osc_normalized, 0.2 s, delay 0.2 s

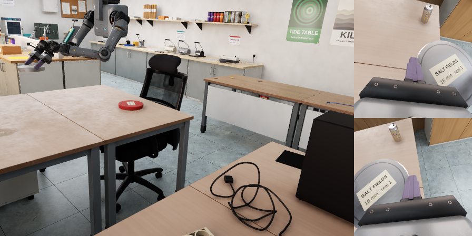R 698 -99 242, 72 2 -69, 2 -100 -1, 0. L 695 100 245, 72 -1 -69, -1 -100 1, 0. Base. Camera 1432 2263 607, -69 -65 -32, -70 71 6

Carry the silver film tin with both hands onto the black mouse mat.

[0.000, 0.000, 0.000, 0.000, 0.000, 0.000, 1.00, 0.000, 0.000, 0.000, 0.000, 0.000, 0.000, 0.99, 0.007, 0.152, 0.013]
